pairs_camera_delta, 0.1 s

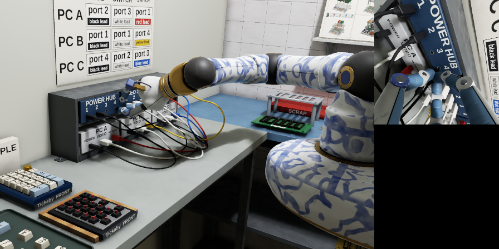R -168 -49 999, -78 27 56, 18 -76 63, 1, tips 0 -12 146, 1 1 144, -11 7 146. Base. Camera 383, 6 -95 -29

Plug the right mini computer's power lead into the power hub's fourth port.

position x=-3 y=-1 z=+2 grip=-1 thumb thumb_x=-1 thumb_y=+12 thumb_z=-6 index index_x=-4 index_y=-2 index_z=-2 middle middle_x=+13 middle_y=-14 middle_z=-10 | base forward=+0 left=+0 turn_left=+0.0
